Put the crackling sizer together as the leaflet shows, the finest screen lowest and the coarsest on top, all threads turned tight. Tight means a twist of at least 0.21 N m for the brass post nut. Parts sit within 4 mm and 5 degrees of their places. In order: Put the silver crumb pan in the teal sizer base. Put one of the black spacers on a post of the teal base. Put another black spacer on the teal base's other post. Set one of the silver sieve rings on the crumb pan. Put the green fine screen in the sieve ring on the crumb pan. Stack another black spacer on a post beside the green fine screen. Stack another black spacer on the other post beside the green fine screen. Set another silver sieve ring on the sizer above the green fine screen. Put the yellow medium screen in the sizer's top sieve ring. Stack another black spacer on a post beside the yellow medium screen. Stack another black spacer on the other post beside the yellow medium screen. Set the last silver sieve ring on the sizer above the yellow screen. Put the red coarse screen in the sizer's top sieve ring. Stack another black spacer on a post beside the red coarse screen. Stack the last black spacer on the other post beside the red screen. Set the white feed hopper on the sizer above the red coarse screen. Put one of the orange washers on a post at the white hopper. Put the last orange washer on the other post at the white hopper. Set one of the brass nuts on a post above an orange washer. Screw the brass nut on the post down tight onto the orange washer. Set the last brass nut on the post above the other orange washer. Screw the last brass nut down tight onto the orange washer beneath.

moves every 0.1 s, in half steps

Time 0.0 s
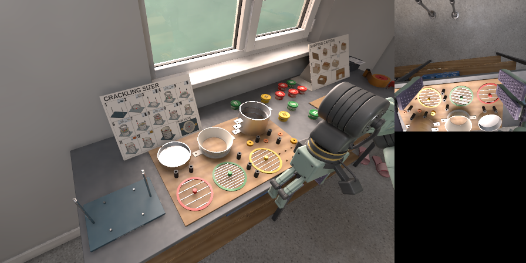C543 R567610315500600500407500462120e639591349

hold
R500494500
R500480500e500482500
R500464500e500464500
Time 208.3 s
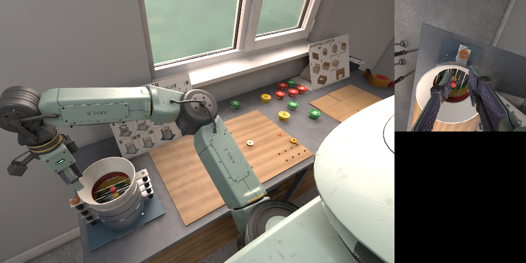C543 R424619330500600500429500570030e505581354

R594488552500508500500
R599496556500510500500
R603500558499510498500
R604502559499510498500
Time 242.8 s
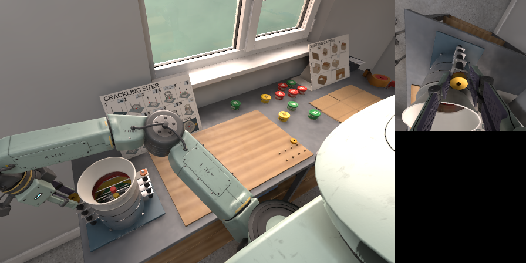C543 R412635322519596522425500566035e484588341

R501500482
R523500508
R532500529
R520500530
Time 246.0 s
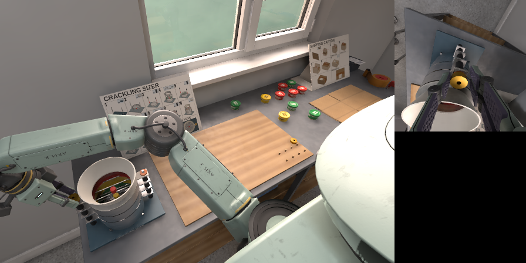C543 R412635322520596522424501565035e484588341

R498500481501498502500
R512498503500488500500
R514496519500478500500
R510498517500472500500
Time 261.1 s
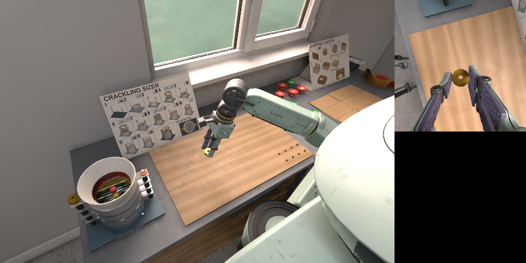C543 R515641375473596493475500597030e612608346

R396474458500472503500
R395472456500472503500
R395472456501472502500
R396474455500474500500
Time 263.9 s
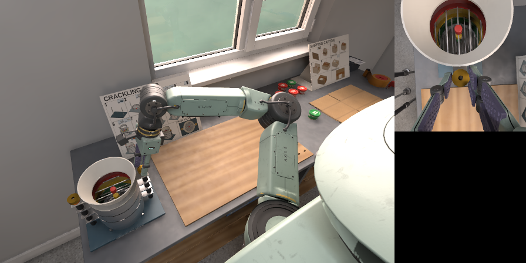C543 R462633350474596488457500590030e566592368

R500502500500540500500
R500502500500538500500e504492495
R500502500500524500500
hold
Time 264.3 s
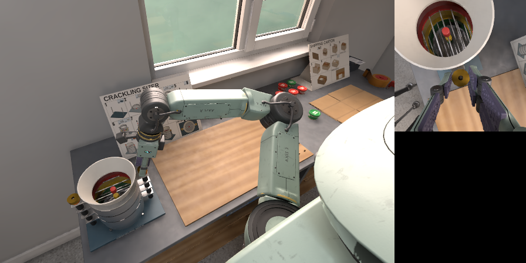C543 R462633350471596495484500599030e567591367

hold
R500504500500500500510
R500504500500500500504
R500502500
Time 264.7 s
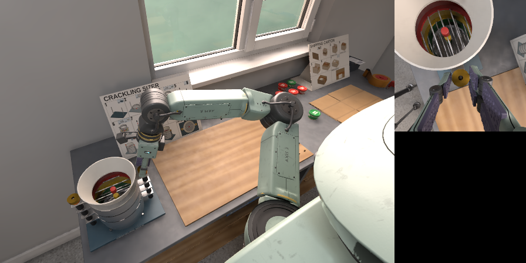C543 R462634350471596496485500599035e567591367

hold
hold
hold
R500502500
R501508502
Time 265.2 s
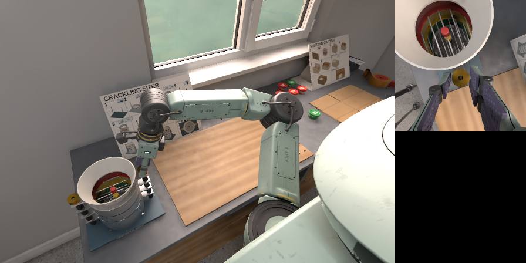C543 R462633350471596496484500599034e567591367

R504514502
R523510500
R537504500
R529500506
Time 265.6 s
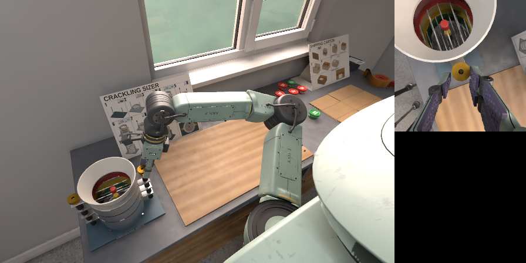C543 R466635350471596496484500599034e571593367

R504500512
R469500508
R446500495
R458500487
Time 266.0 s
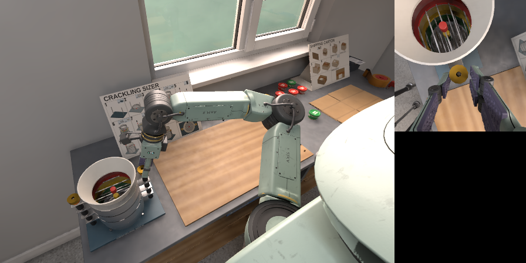C543 R462635350472596495484500599035e567592368

R488500487
R528500494
R554498505
R544498512
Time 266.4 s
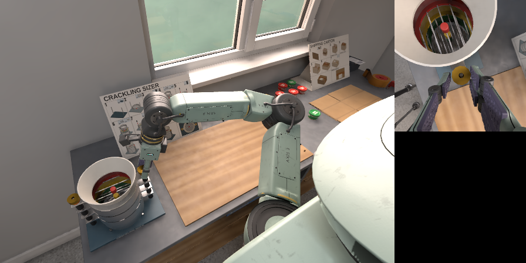C543 R465636350471596496485500599034e571593367

R512500513
R470500507
R446500495
R456500488
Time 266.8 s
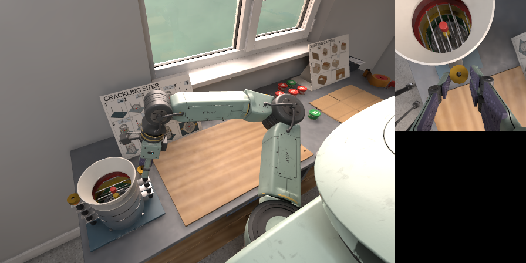C543 R462635350472596495484500599034e567592368

R488500487
R530500493
R555498504
R544498512
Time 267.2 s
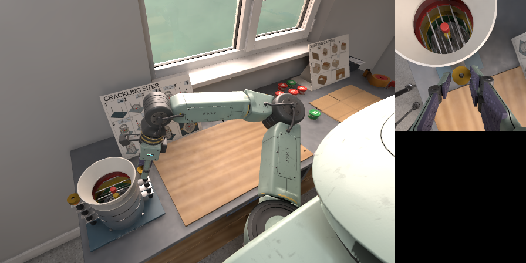C543 R465635350471596496485499599035e571593367

R512500513
R470500507
R446502495
R457500490
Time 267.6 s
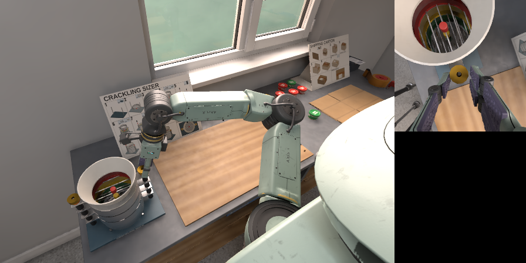C543 R462635350472596495484500599034e567592368

R488500487
R528500494
R555500504
R544500512
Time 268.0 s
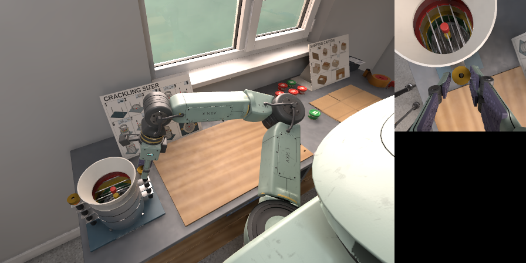C543 R463636350471596496484499599035e571593367

R512498513
R470500507
R446502495
R456500488
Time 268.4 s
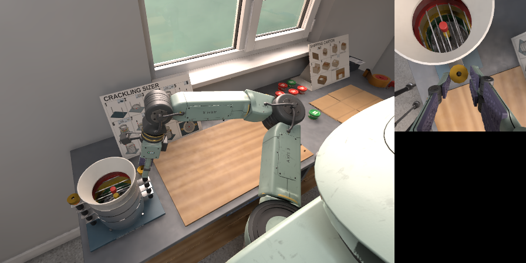C543 R462635350472596495484500599035e567592368

R486500488
R529500496
R555500504
R543500510
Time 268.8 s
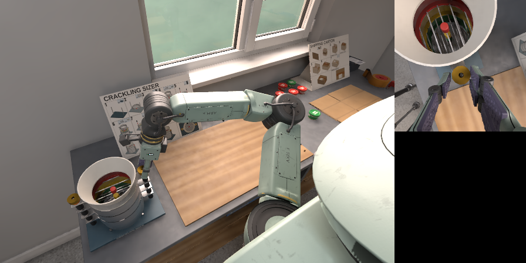C543 R465636350471596496485500599034e571593367

R512500513
R469500508
R445500496
R456500488
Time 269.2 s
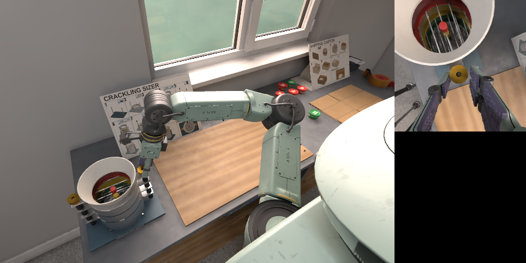C543 R462635350472596495484500599035e567592368

R489500488
R531500494e528510497
R552498503
R544498512
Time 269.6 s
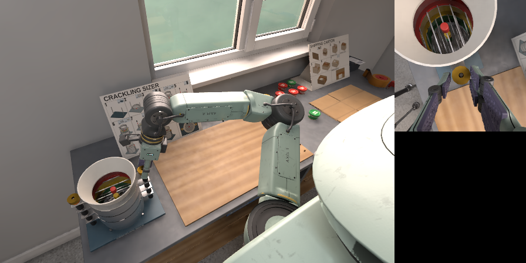C543 R465636350471596496485499599034e570593367

R512500513
R470500507
R445502496
R456500488
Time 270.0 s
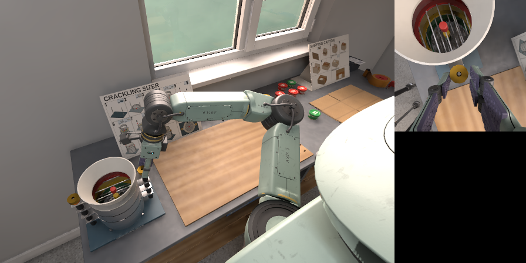C543 R462635350472596495484500599035e567593368

R488500487
R529500496
R555498504
R544498512
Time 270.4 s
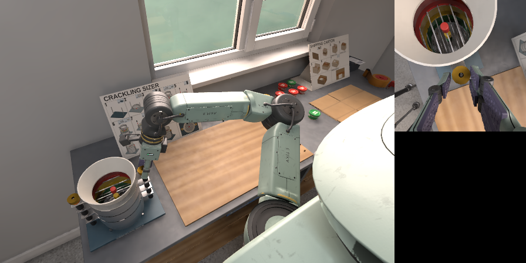C543 R465635350471596496485499599034e571593367

R512500513
R481500504
R464500492
R472500489
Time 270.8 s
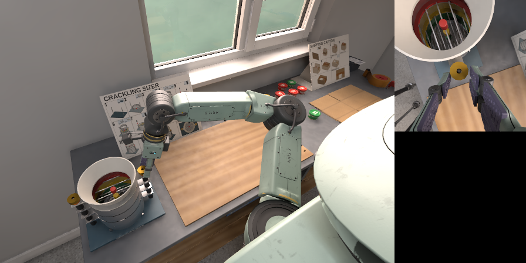C543 R464635350472596495484500599034e569593368

hold
hold
hold
hold
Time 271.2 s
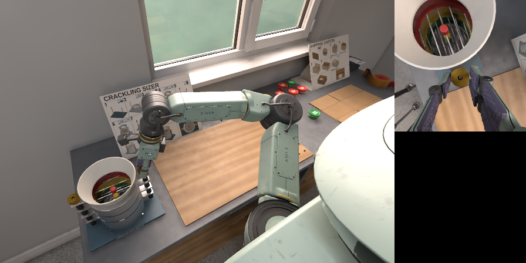C543 R462635350471596496484500599034e567593368

hold
R520500500
R537500500
R530500507
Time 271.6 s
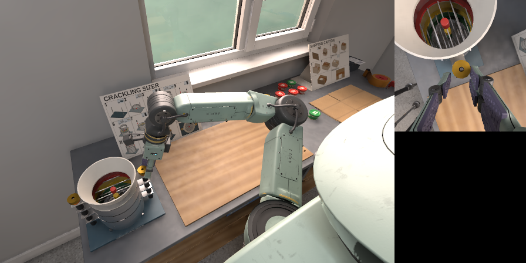C543 R467635350471596496484500599034e571593367

R505500514
R469500508
R446500495
R456500488
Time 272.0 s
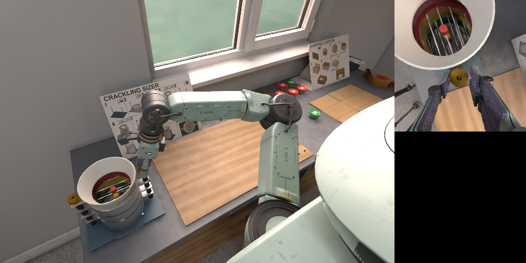C543 R461635350472596495484500599034e567593368

R486500488
R528500494
R552498503
R544500512
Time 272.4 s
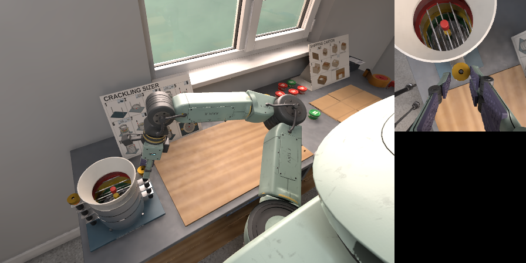C543 R466635350471596496485500599034e570593367

R515500514
R472500506
R445500496
R456500488
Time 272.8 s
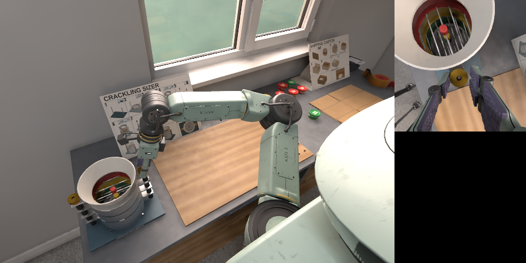C543 R460635350472596495484500599035e567593368

R486500488
R522500493
R541498502
R534500509
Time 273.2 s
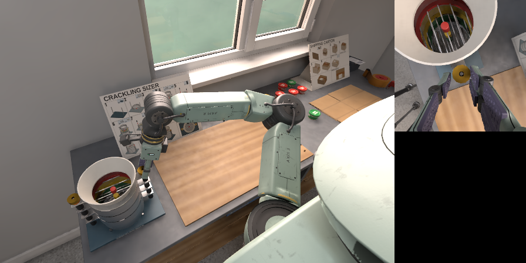C543 R465635350471596496485500599034e569593367

R508500514
R477500510
R459500498
R466500491
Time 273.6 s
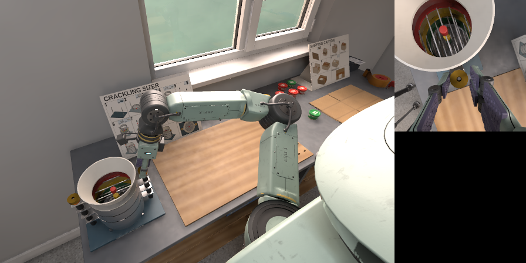C543 R460635350472596495484500599035e566593368

R490500487
R522500493
R541500502
R532500509
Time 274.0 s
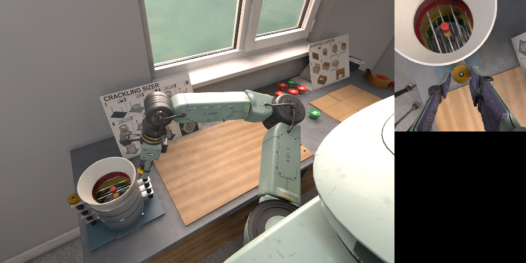C543 R465636350471596496485499599034e569593367

R511500514
R479500508
R459500498
R461500492
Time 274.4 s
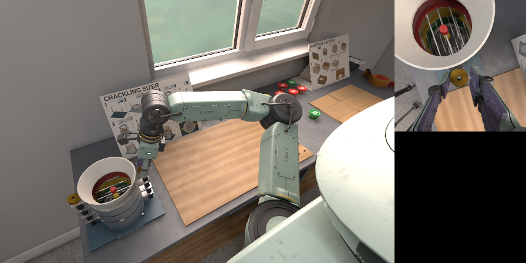C543 R461635350472596495484500599034e567593368

R486500488
R521500492
R541498502
R533500510
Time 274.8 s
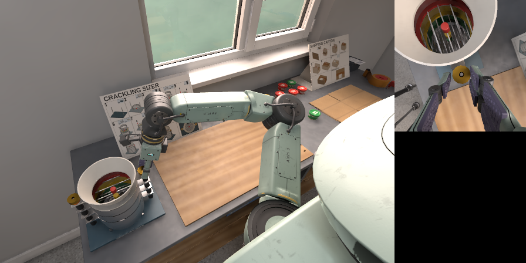C543 R465635350471596496484499599034e569593367

R511500514
R477500510
R459500498
R466500491
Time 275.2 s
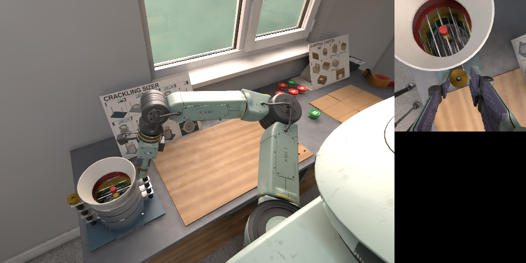C543 R462635350472596495484500599034e567593368

R488502487
R521500492
R541498502
R536500511
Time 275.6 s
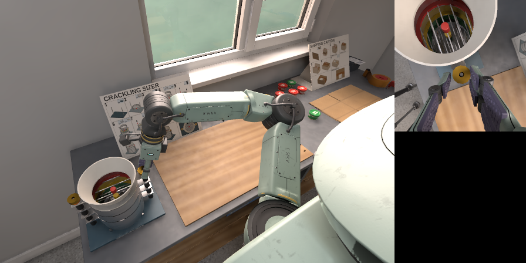C543 R465635350471596496484500599034e569593367

R511500514
R476500508
R458500497
R466500491
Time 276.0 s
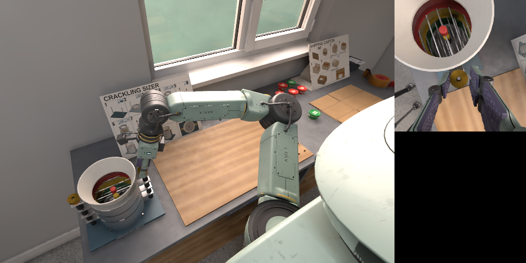C543 R461635350472596495484500599034e567592368

R488500487501498502500
R509498496500486500500
R518496507500470500500
R512498509500464500500
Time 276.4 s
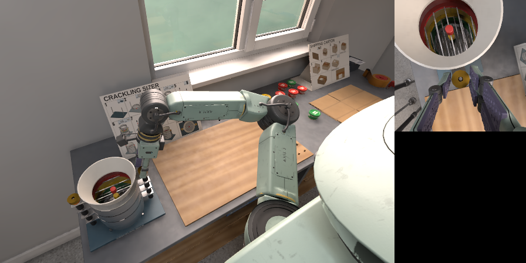C543 R462635350472596492470500596034e566594369

R504500505500462500500
R498500501500462500500
R498500501500462500500
R500500503500462500500
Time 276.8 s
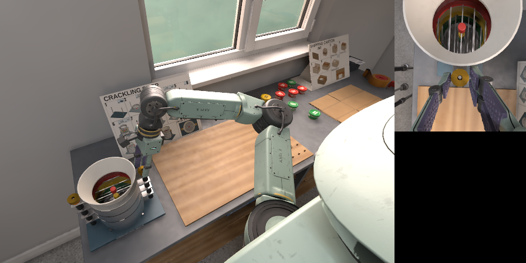C543 R462635350475596484446500584034e564600371

R498500501500464500500
R498500501500478500500
hold
R500500500500498500500
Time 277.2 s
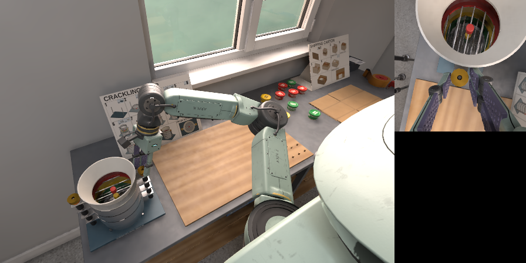C543 R462635351478596481434500575034e561602372

hold
R500500500
R500500500500500500485
hold
hold
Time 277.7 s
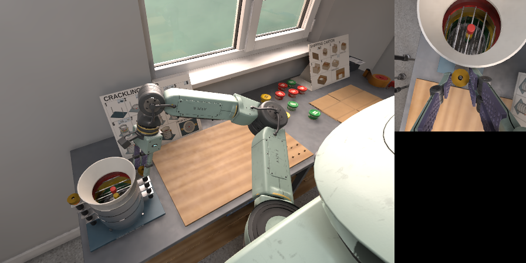C543 R462635350478596481434500575030e561603372

R500500503500502500500
hold
hold
hold
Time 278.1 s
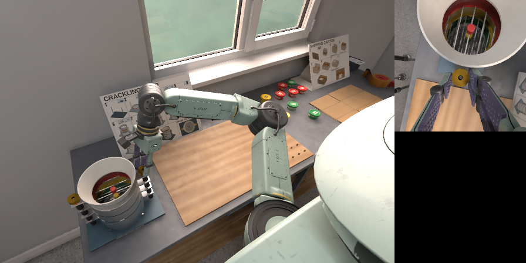C543 R462635350478596481434500575029e561603372

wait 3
R500500503500504500500
R498500501500516500500
R500500500500532500500
R500500500500542500500
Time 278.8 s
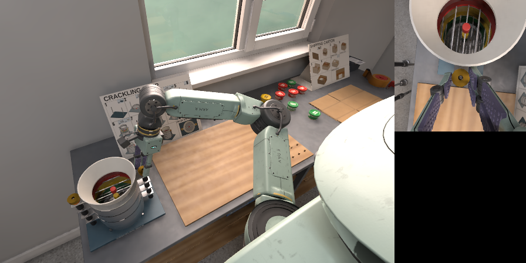C543 R462635350476596483442500582030e563601372

R500500500500544500500
R501500502500544500500
R501500502501540502500
R501500502501526502500
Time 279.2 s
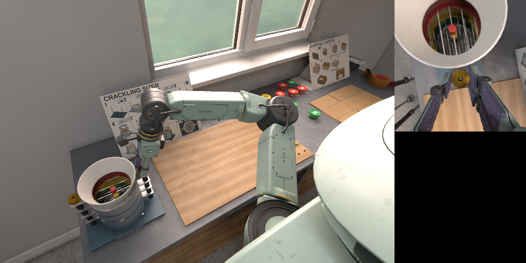C543 R462635350472596491470500596030e566596369

R502500503500512500500
hold
hold
R504500502502514499500
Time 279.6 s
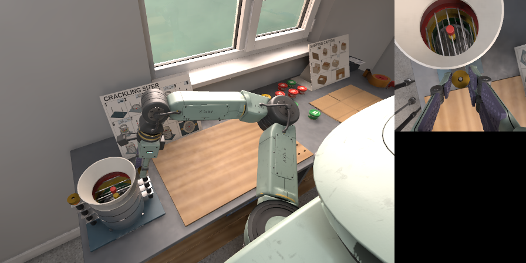C543 R461635350471595492473500596029e566595369

R504500502502526499500
R504500502502532499500
R506500501500534500500
R507500500499534498500e500494497
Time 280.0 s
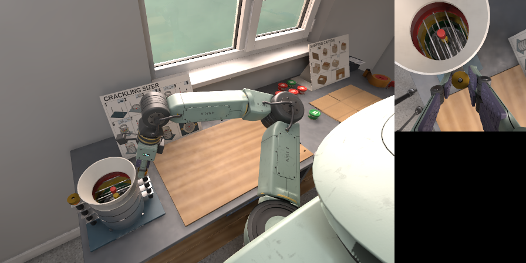C543 R461635350470595499494500600029e568591367

R507500500500534497500e495510506
R507500500500534497500
R507500500499532498500e496498501
R507500500499522498500
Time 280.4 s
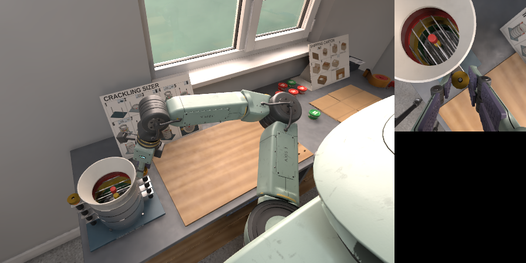C543 R461635350470595504513500599029e566592368

hold
hold
R507500500499504498511
hold
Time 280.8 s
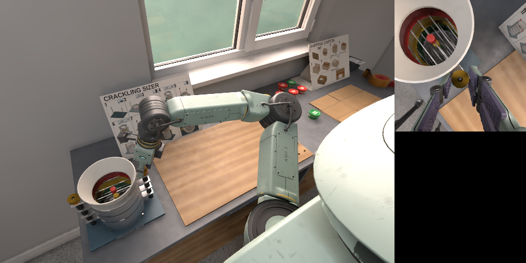C543 R462635350470595505516500599032e566592368

hold
hold
hold
hold
R500498500
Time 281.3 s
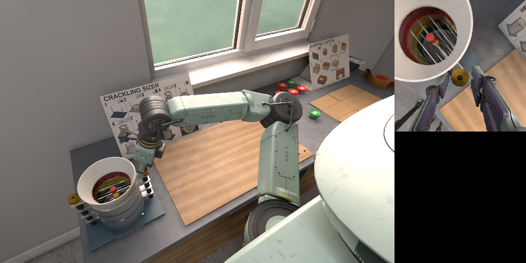C543 R462635350471595505517500598040e567591368

R504484499
R512468499500500497500
R527462510499500496500
R541464522498500494500
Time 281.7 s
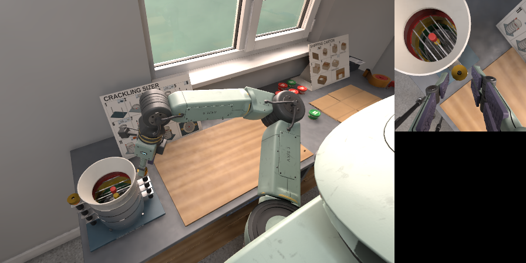C543 R464631349472596505517500598040e568589366

R562462539498500491500
R576460548498500487500
R579460553496500485500e544504485
R578464551496500485500
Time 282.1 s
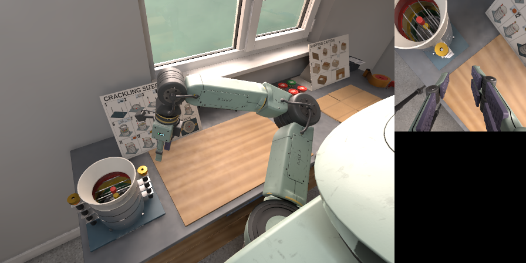C543 R479621359479598503517500598040e578589363

R561472542499500488500
R539482526501500492500
R520490513501500494500
hold
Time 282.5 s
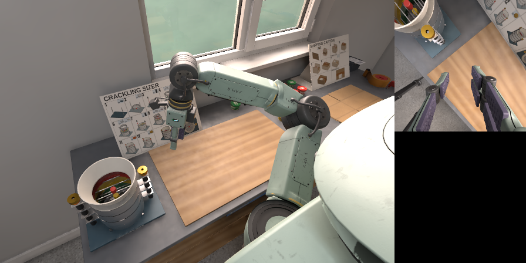C543 R489617365485599503517500598040e582589361

hold
hold
hold
hold
